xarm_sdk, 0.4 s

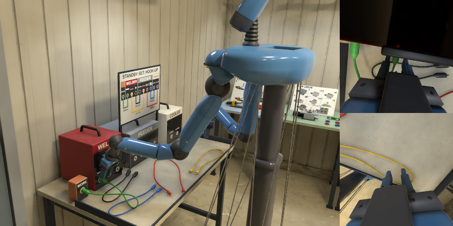R 398 -285 981, 11 7 -99, 67 -74 2, 27. L 577 465 932, 36 4 -93, 11 -99 0, 34. Base. Camera -526 1404 1713, 57 -77 -29, -80 -60 3
right.set_servo_cartesian([397.5, -284.5, 980.6, 179.0, -7.5, 42.1])
right.set_gripper_position(242)
left.set_servo_cartesian([576.7, 464.7, 931.7, -179.9, -21.3, 6.4])
left.set_gripper_position(311)
base.move(0.0, 0.0, 0.0)

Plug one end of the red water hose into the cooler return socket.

right.set_servo_cartesian([400.6, -166.4, 981.2, 180.1, -11.8, 66.2])
left.set_servo_cartesian([522.3, 443.9, 978.6, -179.9, -20.8, 0.0])
base.move(-0.1, -0.1, 0.0)
